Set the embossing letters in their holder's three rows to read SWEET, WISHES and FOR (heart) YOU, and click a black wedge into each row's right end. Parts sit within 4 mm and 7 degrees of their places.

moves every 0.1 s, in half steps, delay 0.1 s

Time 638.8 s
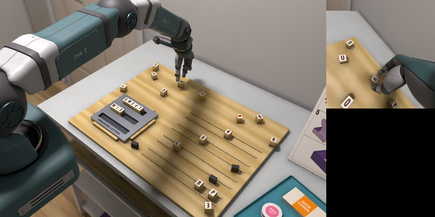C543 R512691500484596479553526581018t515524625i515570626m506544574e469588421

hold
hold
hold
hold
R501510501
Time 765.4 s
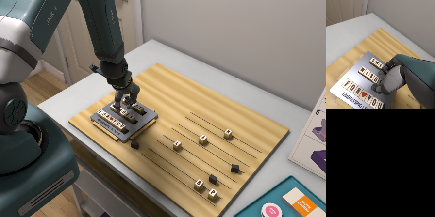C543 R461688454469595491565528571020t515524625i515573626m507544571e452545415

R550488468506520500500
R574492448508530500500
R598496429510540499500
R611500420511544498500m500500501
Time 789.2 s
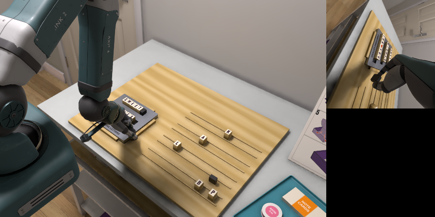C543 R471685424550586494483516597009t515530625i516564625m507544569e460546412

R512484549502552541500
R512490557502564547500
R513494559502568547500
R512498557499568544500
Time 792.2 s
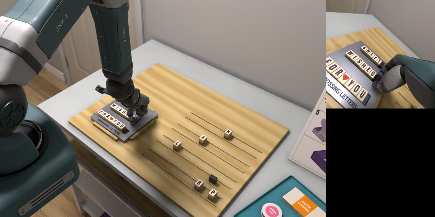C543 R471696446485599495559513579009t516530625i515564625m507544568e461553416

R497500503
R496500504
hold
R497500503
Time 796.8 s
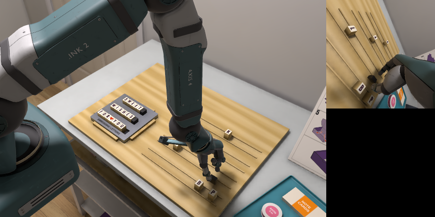C543 R530692388514593467562517576018t515524625i515570625m507544574e495550376

R503520500i500496500
R500520500t500504499m500500499
R499516499t499500500i500501500m499500500
R500512500t500504499i500497499m500500499
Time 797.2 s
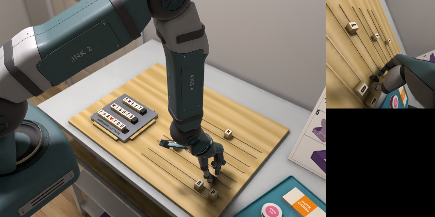C543 R530696388514593467562517576011t516529624i515566625m507544574e496554376

Rt500499500i500499500m500500501
Rt500499500
hold
hold
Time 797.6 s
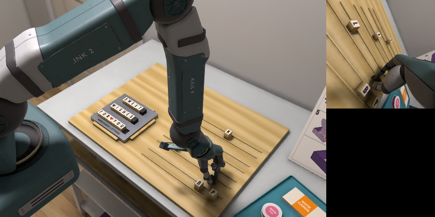C543 R531697388514593467562517576011t515528624i516566625m507544575e497555377

Rt500504500i500496500
hold
Rt500504500i500496500
Rt500504500i500496500
Rt500504500i500496500
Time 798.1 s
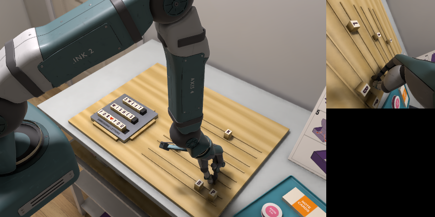C543 R531697388514593467562517576005t515533624i516561625m507544575e497555377

Ri501495500
Rt500501500i500499500m500500499
Rt500501499i500498499m500500498
R500502500497494497500t500502499m500500497
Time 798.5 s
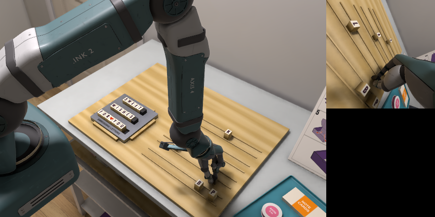C543 R531697388514593467562517576003t515534625i516560626m507544574e497555377

R497504500495486494500t500504499i500496499m500500497
R496504501492478488500
R494504500488472481500
R493504501487468477500
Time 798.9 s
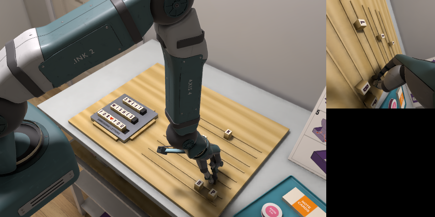C543 R531698388528589465552517584003t515534624i516559626m507544571e497556378

R492506500484466474500
R492506500486468472500
R493506498487474474500
R496506498491480478500
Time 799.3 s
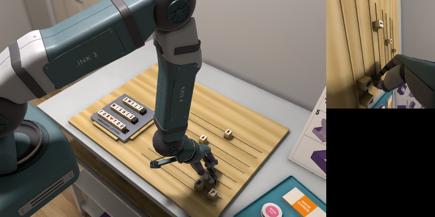C543 R530698388552578465535517592003t515534624i516559626m507544571e498561380

R497506500494486484500
R497504500496492490500
hold
hold
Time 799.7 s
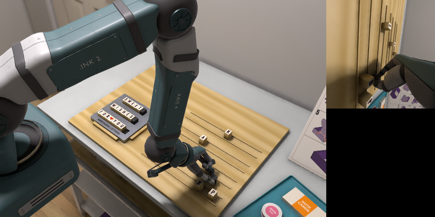C543 R530698388561572467531518594003t515534624i516559626m507544571e499565381

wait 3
Rt501502500i500498500
Rt501500500i500499500
Rt500498500i500502500
R500502500t500496500i500504500
Rt500490500i500511500m500500501
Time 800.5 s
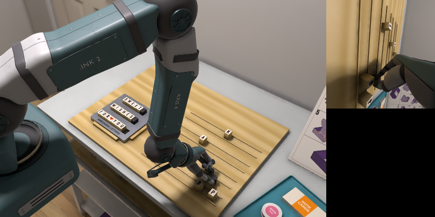C543 R530698388560572467531518594005t515532625i516560626m507544571e499565381

Rm500500502
Rt500494500
Rm500500502
Ri499500500
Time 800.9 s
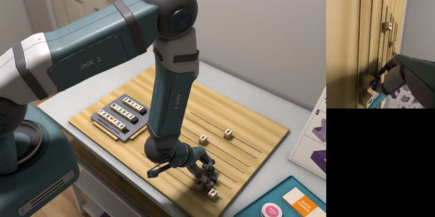C543 R530698388560572467531518594019t515524625i516570626m507544573e499565381

hold
R500488500
R500466500
R501452501494498505500
R503454500484492518500
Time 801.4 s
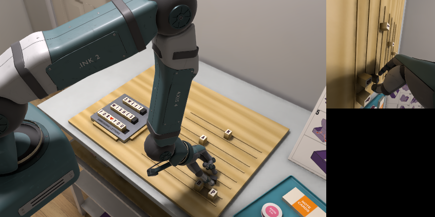C543 R530694388560573466530518594019t515523625i515570626m507544574e497558380

R504466502476486527500
R503482500475484529500
R506496500469480537500
R508502503459470553500
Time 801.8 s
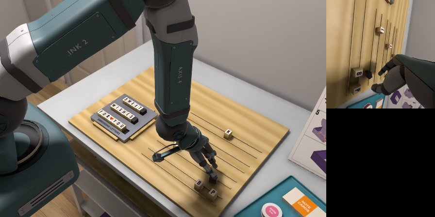C543 R530688388550576459515539591019t515523625i515570626m507544574e492547378

R508500503456462567500
R508500503457458575500
R510500502463456578500
R510502502470458579500
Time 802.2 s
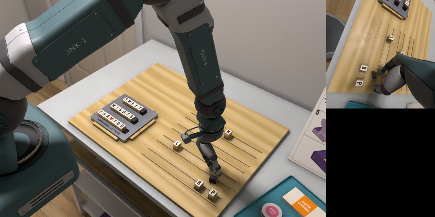C543 R531688388525580445465560572019t515523625i515570626m507544574e495554380

R510504502475460580500
R508506500481466577500
R507508502486472567500
R503512503492480551500
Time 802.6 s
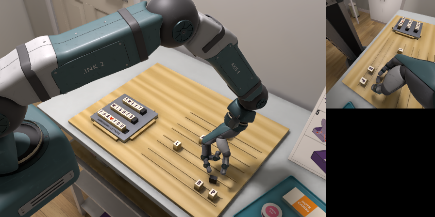C543 R532688388497576435419536546019t515523625i515570626m507544574e501583384

R499518501494488532500
R499524501498496515500
R499524501
R499514501499500501500
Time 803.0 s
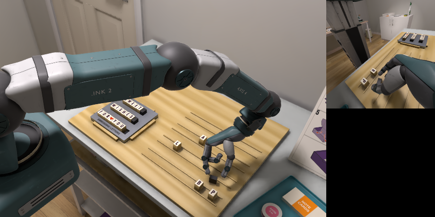C543 R532692388486573433410519539019t515523625i515570626m507544574e501600383

hold
hold
hold
hold
R496506501
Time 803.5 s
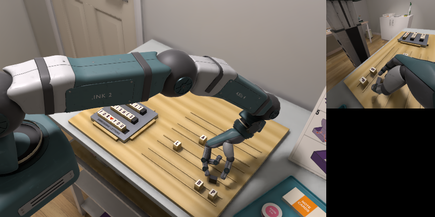C543 R532693388486572432410519539019t515523625i515570626m507544574e501601384

R493514504499500501500
R494520503
R499520501
R500516500
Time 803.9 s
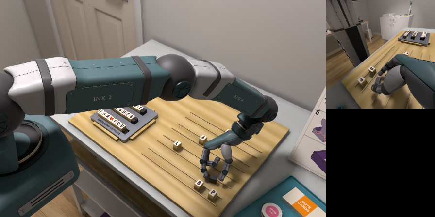C543 R531696388486572432410519539019t515523625i515570626m507544574e500605384

R500512500
hold
hold
hold
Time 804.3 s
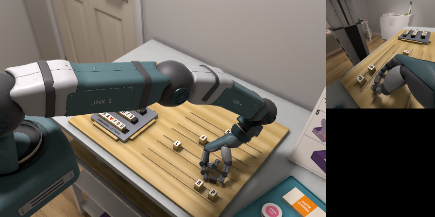C543 R531698388486572432410519539019t515523625i515570626m507544574e499608384

Rt501506500i501492500
hold
Rt501506500i501492500
Rt500505500i501492500
Rt500503499i500495498
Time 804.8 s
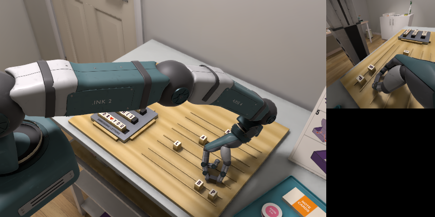C543 R531698388486572432410519539010t515528625i516563627m507544574e499608384

Rt500504499i500494498m500500498
R500492500m500500497
R500476500
R499456501m500500497
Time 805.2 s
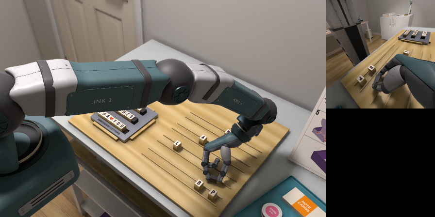C543 R531696388486572432410519539010t515528625i515562626m507544571e500604384

R494442503501498499500
R487446509504494499500
R472460517507488499500
R449476533511478498500
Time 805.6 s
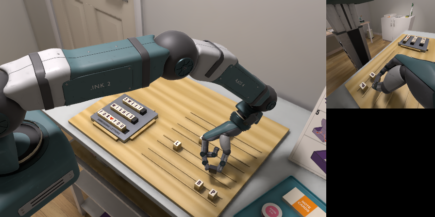C543 R528685391490574433408519535010t515528625i515562626m507544570e500587387

R418488553519464497500
R394492567523450495500
R382494570526444495500
R382494567526442498500i501496499m500500499
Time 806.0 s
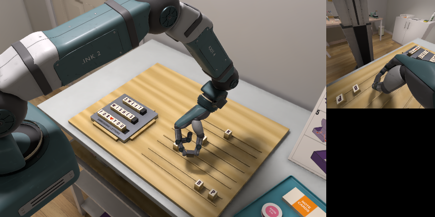C543 R507684405514583446402519505010t515528625i515562626m507544570e487566400

R387496566525438501500
R389496566525438501500
R389496566525436501500
R392496566524436502500
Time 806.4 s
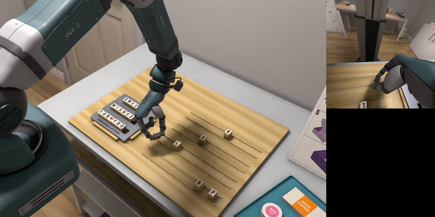C543 R483683422533591474410523463010t515528625i516562626m507544569e466553413

R398498563522438504500
R421506550518450505500
R456516529511470503500
R485526514506486503500
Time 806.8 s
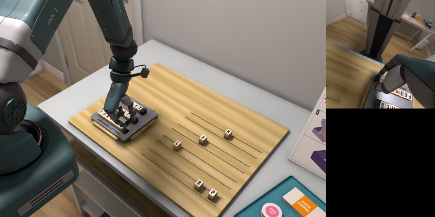C543 R464685434536593499428528437010t515528625i516562626m507544569e451549419

R500532503
R503532500
R501526499
R501518499
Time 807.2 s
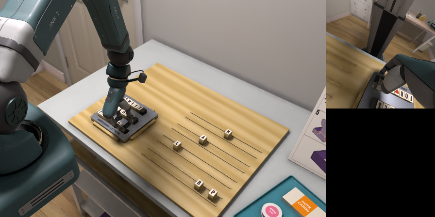C543 R464691434536593500429527435010t515528625i516562626m507544569e451555421

hold
hold
hold
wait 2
R499504499507498499500
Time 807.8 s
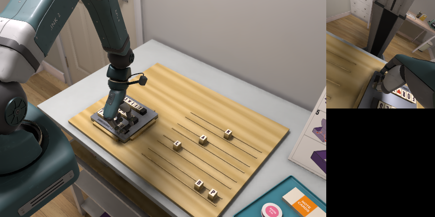C543 R464692434536593500429528435010t515528625i516562626m507544569e451555421

R496510498511496498500
R493510498
R496508498501500499500
R497506497
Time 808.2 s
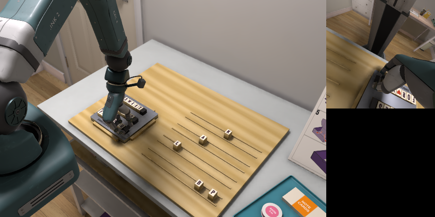C543 R463694434537593506431532435010t515528625i516562626m507544569e450555421

R497504497497500500500
R497504503487500504500
R501506510474502507500
R502506511474502507500
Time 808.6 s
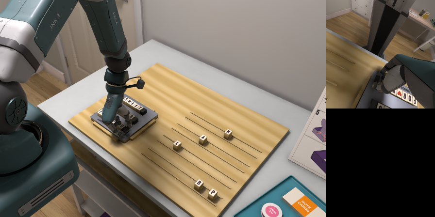C543 R463695434535594499430526434010t515528625i516561626m507544569e451560423

R501504510481500506500
R497502508
R496502504497500500500
R497502503
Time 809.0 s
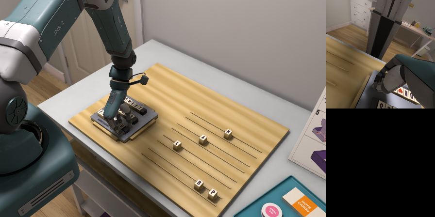C543 R463695436532594488429516432010t515528625i516561626m507544569e450565425

R499502501
hold
hold
Rt501503499i500499499
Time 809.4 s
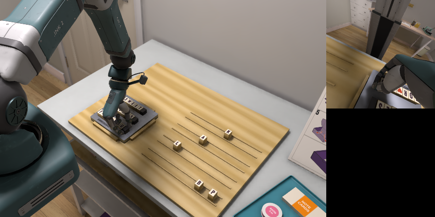C543 R462696436532594488429516432010t515527625i516561626m507544569e450565425

Rt500501500i500501500
Rt500498500i500502500
Rt500496500i500505500
Rt500494499i499510500m500500501
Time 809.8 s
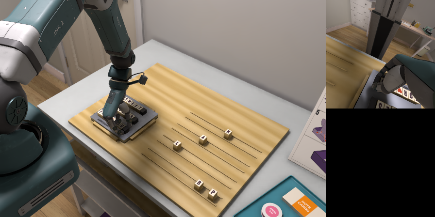C543 R462696436532594488429516432012t515526625i516561625m507544569e450565425

Ri499511500m500500502
Rt500499500i499511501
Rt500502500i498509501m499500504
R500490500
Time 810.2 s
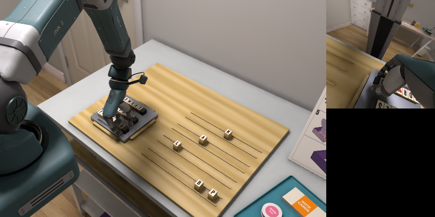C543 R462695436532594488429516432020t515521624i516568625m507544571e450565425

R500472500i498507501
R500454500503506494500i499500500m500500502
R499448499508518485500i500496500
R497458497512528478500i501495500
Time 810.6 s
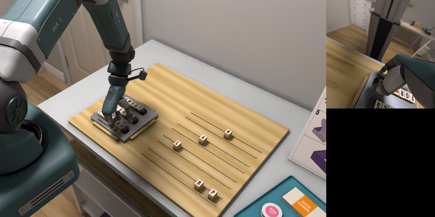C543 R462689436535593488427519435021t516523624i514574626m506544574e449556422

R499480499514532477500
R500496500517542474500
R500502500525558469500
R500502500531572466500
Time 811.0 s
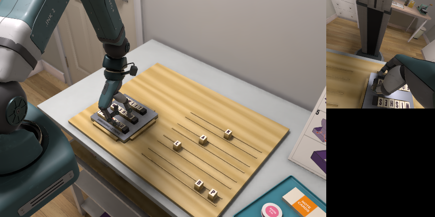C543 R462684436549586487417541462019t515523624i515570626m506544574e447548419

R501500499535576470500
R503500500538578476500
R504500499538578482500
R504500499540580488500
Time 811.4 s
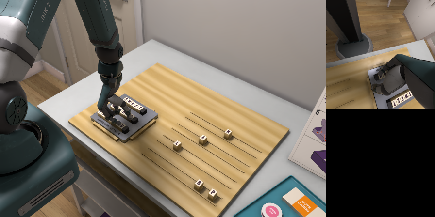C543 R463684436556580478424560523019t515523624i515570626m506544574e447542415

R504498502541580492500
R503498500541578498500
R504498499544578503500
R504498499546576506500
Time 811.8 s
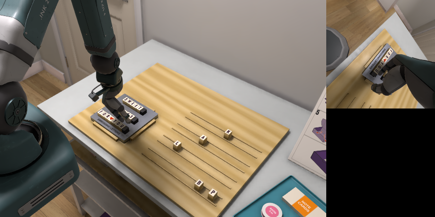C543 R463684435544585473457547577019t515523624i515570626m506544574e449539412

R506498497549574509500
R506498495550572514500
R505498493553570519500
R506498495551564521500
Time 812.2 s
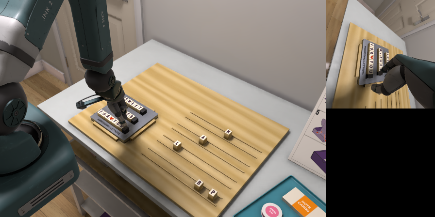C543 R463684435524596487505512599019t515523624i515570626m506544574e454542412

R506500495549554521500
R506502495537540517500
R503502494524524511500
R501500499513512505500
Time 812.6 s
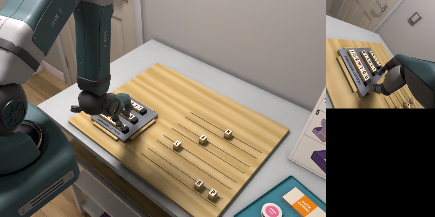C543 R464684435509599512541486590019t515523624i515570626m506544574e458550416

R500500500
hold
hold
hold
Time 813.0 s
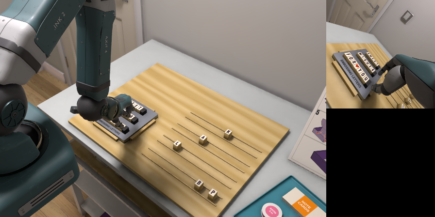C543 R464684435508599515544483588019t515523624i515570626m506544574e458551416

Rt504502500i500503500m500500501
Rt528516497i500524499m499502517
Rt547536485i502546491m498527544
Rt547553469i507561478m496579544
Rt522561457i508548476m499600516
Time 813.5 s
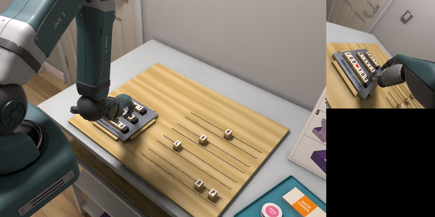C543 R464684435508599515543483588023t561553613i517613619m504568618e458551416

Rt494551461i509529480m500585484
Rt486532475
Rt493510491i502500500m501512490
Rt497495504i495478518m500482512
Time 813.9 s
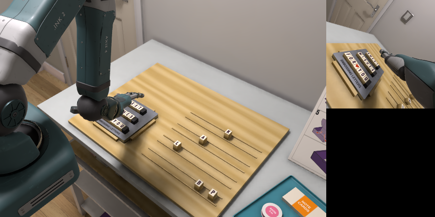C543 R464684435508599515543483588029t559603574i526641600m504652604e458551416

Rt494478513i491445529m499433520
Rt483465513i492419522m501401490
Rt471455503i497428508m502415456
Rt470461494m504456452
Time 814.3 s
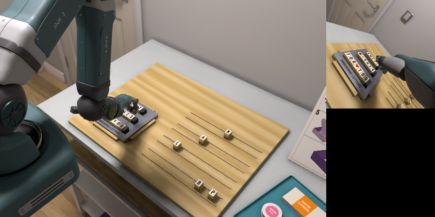C543 R464684435508599515543483588000t543571588i516566629m504554603e458551416

Rt481475496i501483496
Rt489487498i500494498m500499492
Rt495496499i500495498
R500510500t497497497i500498499
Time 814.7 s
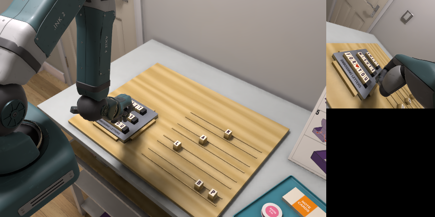C543 R464684435508599515543483588000t522546583i517548624m506544575e458551416

R500526500i500499500
R500534500i500499500
R500530500
R500522500i500501500
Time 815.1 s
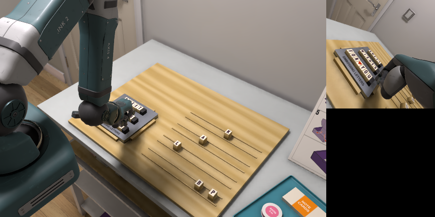C543 R464690435508599515543483588000t521544580i517546624m506544575e460558419

R500514500
R501512499
R501512499
R500514497i499503501
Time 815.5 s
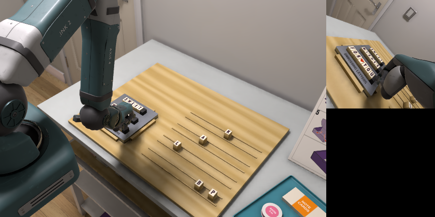C543 R464693435509598515544482588000t521544580i517548624m506544575e460560419

R500520497
R501524499
R500528500499500501500
R499532499i499503501
